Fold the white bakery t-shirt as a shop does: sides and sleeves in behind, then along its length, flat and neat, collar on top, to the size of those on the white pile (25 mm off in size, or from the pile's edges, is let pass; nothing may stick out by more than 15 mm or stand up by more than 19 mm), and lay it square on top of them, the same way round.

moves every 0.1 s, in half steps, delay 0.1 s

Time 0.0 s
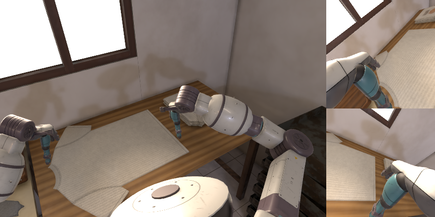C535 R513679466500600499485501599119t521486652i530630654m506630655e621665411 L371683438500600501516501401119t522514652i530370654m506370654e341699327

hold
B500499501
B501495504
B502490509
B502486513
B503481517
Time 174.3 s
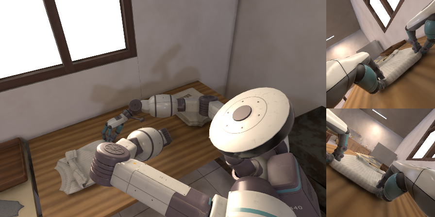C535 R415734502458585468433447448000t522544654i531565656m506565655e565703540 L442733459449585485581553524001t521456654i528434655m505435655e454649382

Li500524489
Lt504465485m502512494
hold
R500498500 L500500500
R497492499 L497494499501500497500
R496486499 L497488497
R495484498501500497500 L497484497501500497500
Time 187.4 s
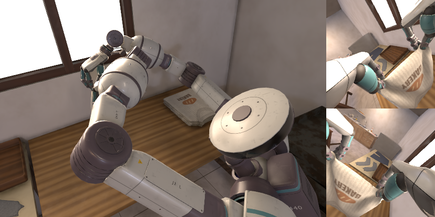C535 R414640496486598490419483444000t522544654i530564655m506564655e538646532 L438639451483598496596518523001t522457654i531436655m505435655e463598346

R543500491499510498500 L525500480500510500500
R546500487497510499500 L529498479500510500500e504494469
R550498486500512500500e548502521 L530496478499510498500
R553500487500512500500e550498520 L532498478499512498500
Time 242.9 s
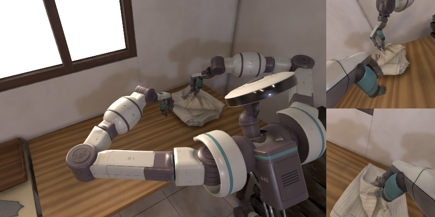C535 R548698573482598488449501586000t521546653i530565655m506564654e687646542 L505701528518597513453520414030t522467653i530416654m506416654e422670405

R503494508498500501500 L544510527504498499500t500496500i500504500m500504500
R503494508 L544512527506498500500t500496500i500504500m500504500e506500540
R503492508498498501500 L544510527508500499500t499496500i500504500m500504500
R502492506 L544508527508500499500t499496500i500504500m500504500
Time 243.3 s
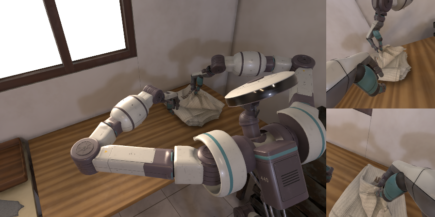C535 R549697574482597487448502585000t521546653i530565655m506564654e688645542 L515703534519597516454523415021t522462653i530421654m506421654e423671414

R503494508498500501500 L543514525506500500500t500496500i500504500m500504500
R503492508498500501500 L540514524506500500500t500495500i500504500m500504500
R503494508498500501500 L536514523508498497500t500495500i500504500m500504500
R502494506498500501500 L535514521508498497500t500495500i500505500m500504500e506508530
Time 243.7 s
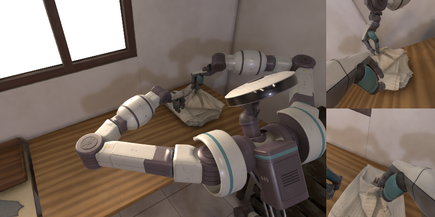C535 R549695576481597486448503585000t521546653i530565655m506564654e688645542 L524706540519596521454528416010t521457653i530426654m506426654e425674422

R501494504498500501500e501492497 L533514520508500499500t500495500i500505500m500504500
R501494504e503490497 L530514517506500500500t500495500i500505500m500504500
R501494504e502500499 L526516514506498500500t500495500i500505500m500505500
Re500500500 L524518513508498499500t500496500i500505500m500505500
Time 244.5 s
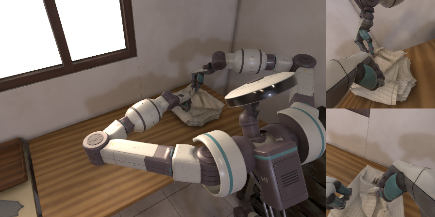C535 R549694577481597485448503585000t521546653i530565655m506564654e688644541 L534712546520593530455535418000t521448653i530434655m506435654e427679431

L508518505506500500500t502486495i499510496m500503499
L506516504506500500500t501496498i500504498m500499500
L505514502506498498500t501499500i500501500m500498501
L504512501506498498500t500499499
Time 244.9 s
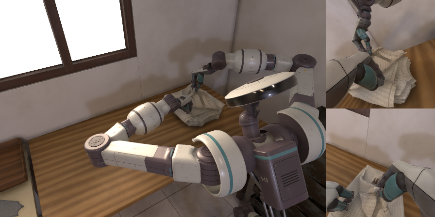C535 R549694577481597485448503585000t521546653i530565655m506564654e688644541 L536716547521592533455539420000t521447653i530434655m506436653e428683432

L503512501504500501500
L503512501
L503510501502500499500t502486495i500510496m500503498
Lt504475490i499517492m501507496
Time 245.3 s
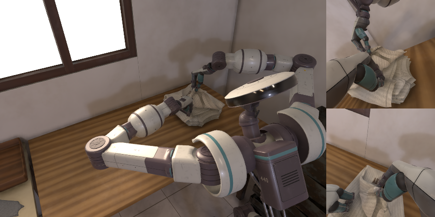C535 R549694577481597485448503585000t521546653i530565655m506564654e688644541 L537719548521591536456541420000t520448652i530434655m506435654e428686431

L500502500502500499500t505469486i499521490m501509495
hold
Lt506471487i500521490
hold
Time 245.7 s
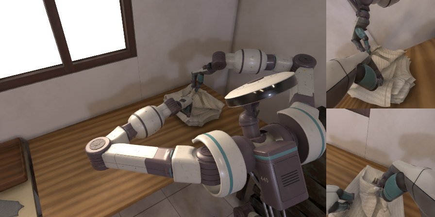C535 R549694577481597485448503585000t521546653i530565655m506564654e688644541 L537719548521591537456542421000t518445652i525434654m506436653e428687431

hold
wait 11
L502502499
L504504501
L505504502
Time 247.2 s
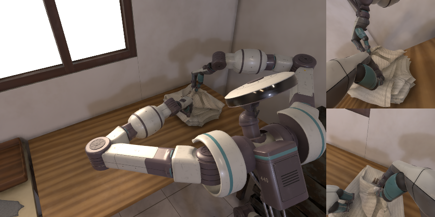C535 R549694577481597485448503585000t521546653i530565655m506564654e688644541 L537719548521591537456542421000t519444652i529434655m506436653e428687431

L506502504
L510500503
L512500504
R500500500498500501500 L512502504
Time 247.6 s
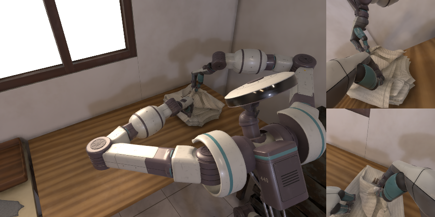C535 R549694577481597485448503585000t521546653i530565655m506564654e688644541 L539719548521591537456542421000t519444652i529434655m506436653e429688433

L512502504
L512500504
L510500503
L510502503e503496509
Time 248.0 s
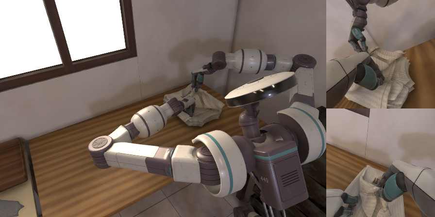C535 R549694577481597484448504585000t521546653i530565655m506564654e688644542 L541720549521591537456542421000t519444652i529434655m506436653e430689435

L508502504
L505500502
hold
hold
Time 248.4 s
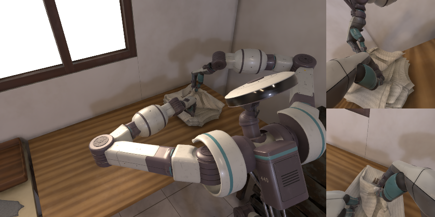C535 R549694577481597484448504585000t521546653i530565655m506564654e688644541 L542720550521591537456542421000t519444652i529434655m506436653e431688437

hold
L500496500
L497490499
L496488499
L493488498
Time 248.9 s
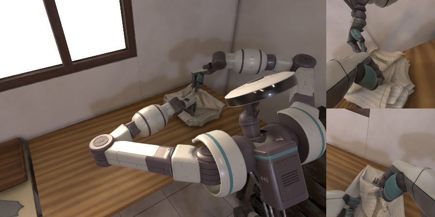C535 R549694577481597484448504585000t521546653i530565655m506564654e688644541 L542718550521591537456542421000t519444652i529434655m506436653e430688436

L490492497
L488496496
L488500496t506473487i500521490
L486504497
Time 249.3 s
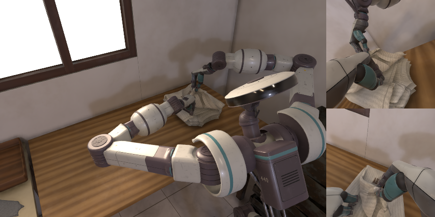C535 R549694577481597484448504585000t521546653i530565655m506564654e688644541 L540717549521591537456542421000t519444652i529434655m506436653e429686434

L488510496t505479491i501517493m500506498
L490512497t504486493i503513495m500503498
L496514499t503494497i502507498m500501500
L498512501t502492496i499507497m500501499
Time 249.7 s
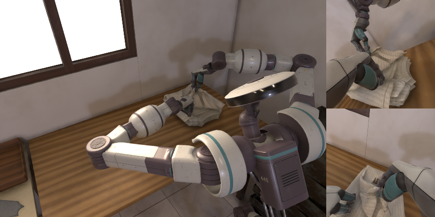C535 R549694577481597484448504585000t521546653i530565655m506564654e688644541 L538719548521591537456542421000t520444652i531435655m505436654e429687432

L503506501t504480491i498515493m500505497
L505502502t505472487i498521490m501508495
L510502503m501508496
L510502503
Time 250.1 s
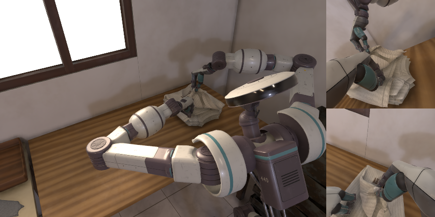C535 R549694577481597484448504585000t521546653i530565655m506564654e688644541 L538720549521591537456542421000t518443651i528435654m505436653e429688433

L510502503t507472488i502522490
L512502504
L514502503
L515502505
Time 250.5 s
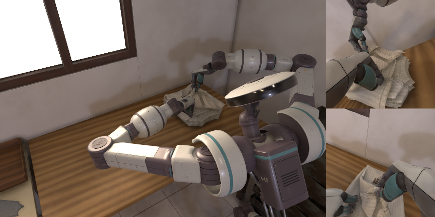C535 R549694577481597484448504585000t521546653i530565655m506564654e688644541 L541720549521591537456542421000t518443651i528434655m505436653e430689435

L515500505
L515500505
L514502503
L514502503e505500513
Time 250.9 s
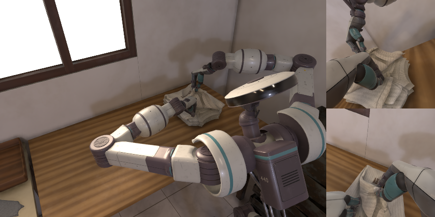C535 R549694577481597484448504585000t521546653i530565655m506564654e688644541 L543720550521591537456542421000t518443651i528434655m505436653e431690437

L513500506
L513502506
L512502504
L510500503
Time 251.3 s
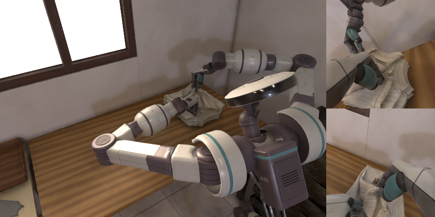C535 R549694577481597484448504585000t521546653i530565655m506564654e688644541 L546720551521591537456542421000t518443651i528434655m505436653e433690441

L510502503
L508502504
hold
hold
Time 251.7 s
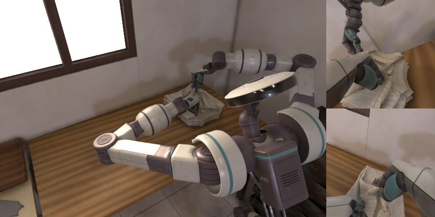C535 R549694577481597484448504585000t521546653i530565655m506564654e688644541 L548720552521591537456542421000t518443651i528434655m505436653e433691442

L502502499
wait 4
L497500499
L495500498
L492502496
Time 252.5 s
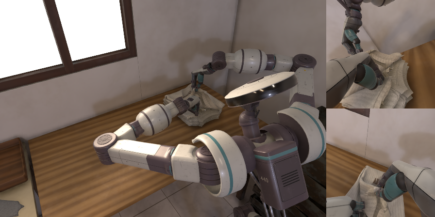C535 R549694577481597484448504585000t521546653i530565655m506564654e688644541 L548720552521591537456542421000t518442651i528434655m505436653e433691442

L490502495
L488500496
L488500496
L490502495
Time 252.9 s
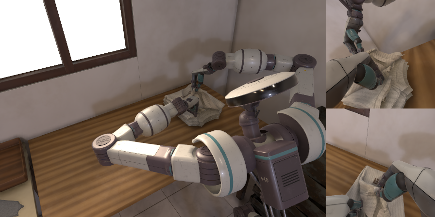C535 R550694577481597484448504585000t521546653i530565655m506564654e688644541 L546720551521591537456542421000t518442651i528434655m505436653e432691440

L490502495
L490500497
L492500496
hold
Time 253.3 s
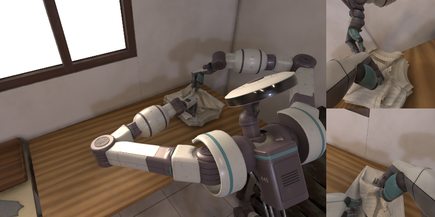C535 R549694577481597484448504585000t521546653i530565655m506564654e688644541 L544720550521591537456542421000t518442651i528434655m505436654e431690437

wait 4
L500500500
L501498502
L503496503
L505498502
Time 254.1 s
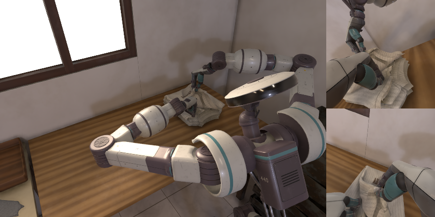C535 R549694577481597484448504585000t521546653i530565655m506564654e688644541 L544720550521591537456542421000t518442651i528434655m505436653e431690438

L508500504
L508500504
L510500505
L510500505
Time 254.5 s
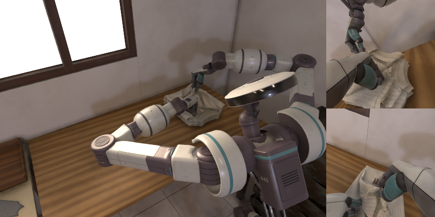C535 R549694577481597484448504585000t521546653i530565655m506564654e688644541 L545720550521591537456542421000t518442651i528434655m505436653e432690439

L510500505e505496513
L510500505
L510500505
L508500504
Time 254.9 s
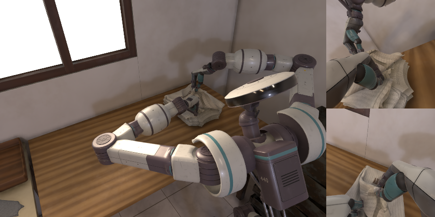C535 R549694577481597484448504585000t521546653i530565655m506564654e688645541 L547720551521591537456542421000t518442651i528434655m505436653e433690441

L508500504
hold
L503500501
hold
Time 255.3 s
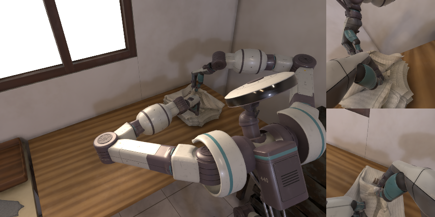C535 R549694577481597484448504585000t521546653i530565655m506564654e688644541 L549720552521591537456542421000t518442651i528434655m505436653e434691443

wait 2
L500494500
L500486500
L497480497
L492478496
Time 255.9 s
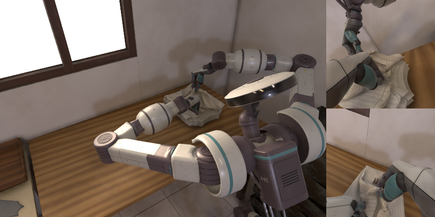C535 R549694577481597484448504585000t521546653i530565655m506564654e688645541 L549718552521591537456542421000t518442651i528434655m505436653e433689443

L489476493
L486476490
L481476488
L476476485t506480491i501518492m501507497
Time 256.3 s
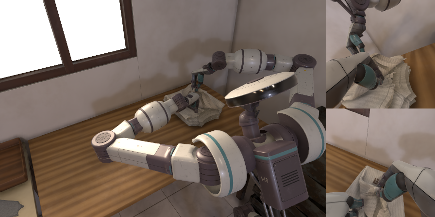C535 R549694577481597484448504585000t521546653i530565655m506564654e688645541 L546713550521591537456542421000t518442651i528434655m505436653e431686440

L472478481
L469482479t506481491i501518493m501506497e484474463
L467486480t504486494i500513495m501504498
L467486480t503492496i500509497m500502499
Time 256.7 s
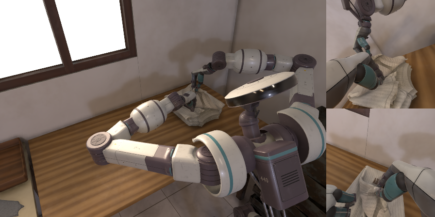C535 R549694577481597484448504585000t521546653i530565655m506564654e688644541 L541709547521591537456543421000t519442651i530434655m505436654e429682434

L472490481t502497498i499505498m500501500
L475494484t501502499i500502499m499498500
L486498490t501504500i501500500m500498501
hold
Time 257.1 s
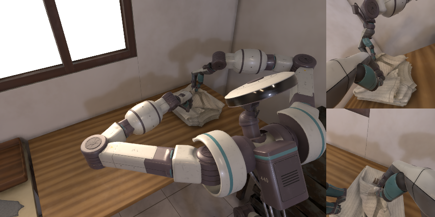C535 R549694577481597484448504585000t521546653i530565655m506564654e688644541 L534706542521590537456543421000t519445651i531434655m505435654e426680425

L500500500
Li499500500
Lt502489496i499507497m500504498
L498504507t503477491i498515494m501508496
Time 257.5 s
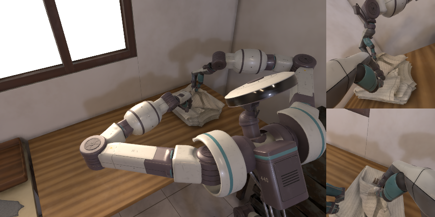C535 R550694577481597484448504585000t521546653i530565655m506564654e688644541 L534706542521591537456542421000t520448651i532434655m505434655e426680425

L498508513t504475489i499517492m501509495
L498512518t503484493i499511495m501505497
L497516520t502493497i497505498m501503499
L497518522t500503501i496497502m500501500
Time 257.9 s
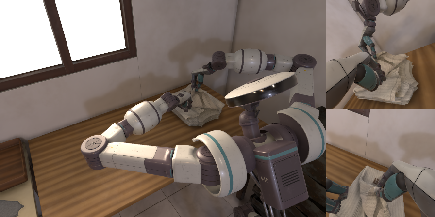C535 R549694577481597484448504585000t521546653i530565655m506564654e688644541 L533709546521591537456542421000t519440649i534439653m505435654e427681427

L497520520t500508502i498495502m500499501
L496520518t500508502
L496522518i501496501m500499500
L499524515e503506509
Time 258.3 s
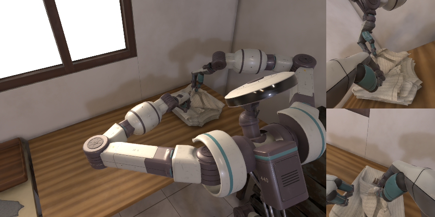C535 R549694577481597484448504585000t521546653i530565655m506564654e688644541 L532713550521591537456542421000t519446650i532434655m505434655e428683430

L498524513
L498522511t502490496i499508497m500504498
L498522507t504477491i498516493m501508496
L499518504t505472488i498519491m501510495
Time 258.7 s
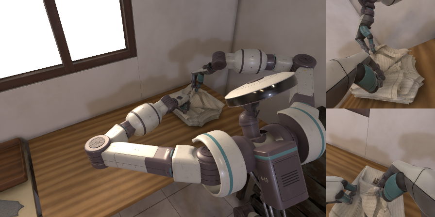C535 R549694577481597484448504585000t521546653i530565655m506564654e688644541 L532718552521591537456542421000t519444649i533437654m505435654e428685431

L501514504t504480493i497513494m501506497
L503508503t504479491i494512494m501508496
L505504502i494508496m502508496
L507500502i496511495
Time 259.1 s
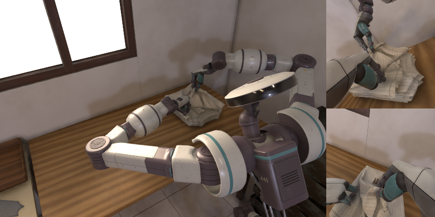C535 R549694577481597484448504585000t521546653i530565655m506564654e688644541 L533720553521591537456542421000t520433647i533442652m504435653e429687432

L507500502i496512494
L510500503t504485493
L510500505t504485493
L510500505i496513493
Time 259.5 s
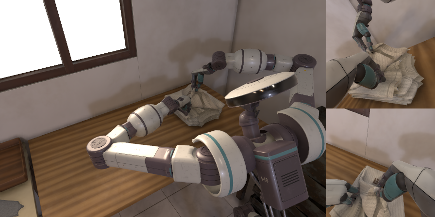C535 R549694577481597484448504585000t521546653i530565655m506564654e688644541 L534720554521591537456542421000t520432647i532441652m505435654e429687433

L510500503i497514493m502510495
L510500503
L510500503
L507500502
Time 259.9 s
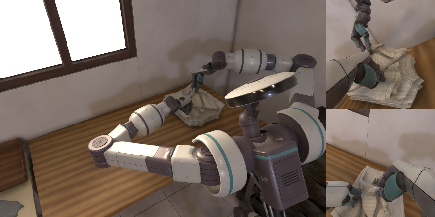C535 R549694577481597484448504585000t521546653i530565655m506564654e688644541 L537720554521591537456542421000t520432647i532441652m505434654e430688436

L507500502
hold
hold
L500492500
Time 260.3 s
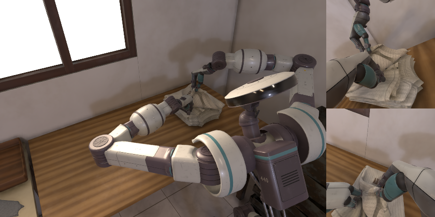C535 R549694577481597484448504585000t521546653i530565655m506564654e688644541 L537720555521591537456542421000t520432647i532441652m505434654e430688436

L499486498
L496480495
L494476494e496478495
L491474488
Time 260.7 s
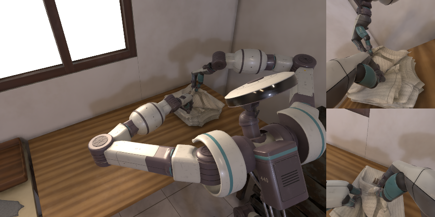C535 R549694577481597484448504585000t521546653i530565655m506564654e688644541 L537717554521591537456542421000t520432647i532441652m505434654e430687436

L489472483
L484472478t504487493i497514494
L478474474t503492495i498510496m501508496
L476474468t502499498i500506498m500505498
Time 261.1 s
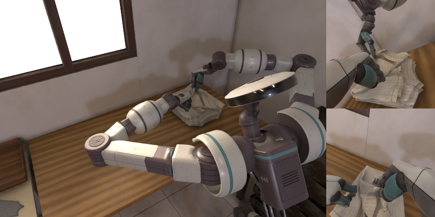C535 R549694577481597484448504585000t521546653i530565655m506564654e688644541 L533710549521590537456543421000t519432647i531440653m505434654e427682430

L474476465t501506501i501501500m500503499
L474478465t499511503i500496502m500500501
L474482465t499513503i500494502m500499501
L473484467t498512503i501494502
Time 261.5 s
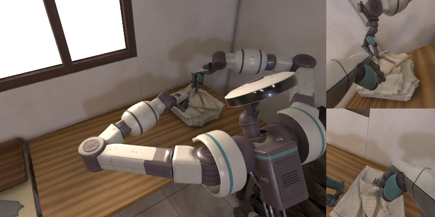C535 R549694577481597484448504585000t521546653i530565655m506564654e688644541 L528705541521590537456543421000t519435646i532441653m504435654e425678420

L477488472i502494502m500498501e492480460
L488494485t498511503
L497498497t497511503i503493503
L500502500t496512503i503492503
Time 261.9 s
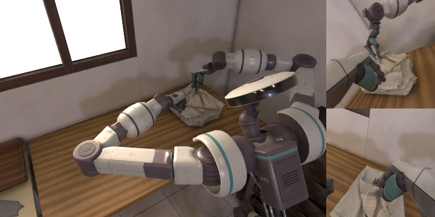C535 R549694576481597484448504585000t521546653i530565655m506564654e688644541 L525704538521590537456543421000t519436645i533442653m504436654e423676414

hold
Lt496511503
hold
Lm500497502
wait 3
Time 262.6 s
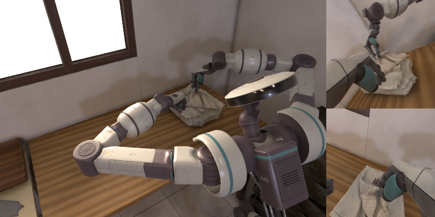C535 R549694577481597484448504585000t521546653i530565655m506564654e688644541 L525704538521591537456542421000t519437645i533442653m504436654e423676414

R499498492502500499500 L492498496498498501500i504491503m499497502
R498496484504500499500 L485494493494494502500t496515504i503487504m499493502
R496494478504500499500 L479492489494492502500t496528505i504477506m499483503
R496494476504500499500 L476490485492492503500t496537504i503469506m499476503
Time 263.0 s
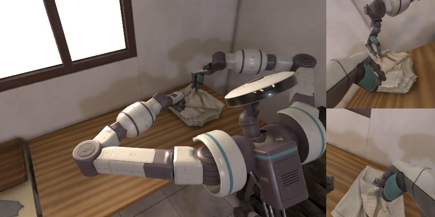C535 R549693574481597486448502585000t521546653i530565655m506564654e688644541 L522703536519592535459540418000t517450648i536430657m503429656e423675412

R495496474504500501500 L473490484492490503500t500530502i501477502m500480500
R494496472506500500500 L471488485491488503500t502518501i497485499m501485499
R494498470506500498500 L469488484491488503500t503508501i496497497m502492498
R492498467506500498500 L466488483489488506500t502502501i497496497
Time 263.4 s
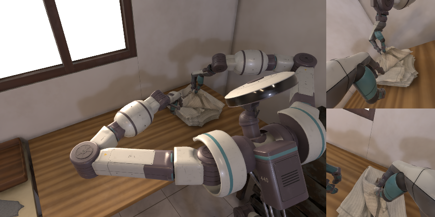C535 R548693568482598490448499586000t521546653i530565655m506564654e688642541 L515701532514594530465534413050t517478650i535408658m504407656e422672408

R491500465506500498500 L465490481489488506500t502500501i497496498
R493502464506500498500e494488500 L465488481489488504500t502499502i498498499
R493506464506500498500e492488501 L464488483489488504500i498500499
R493508462506502500500e490490502 L466486483489488504500i499501499
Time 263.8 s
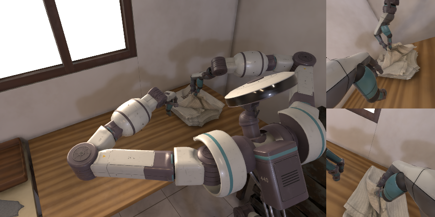C535 R546693561483598495448495585000t521546653i530565655m506564654e686640541 L507698528509597524472525407052t519478652i532406656m505406655e422670404

R492512460506502500500 L469488484491488503500m501501500
R492514460508500497500 L469490484491488503500t501499500i499500499
R493516462508500497500 L471490485491490503500
R491520463506500498500 L474492488492490503500i499500499
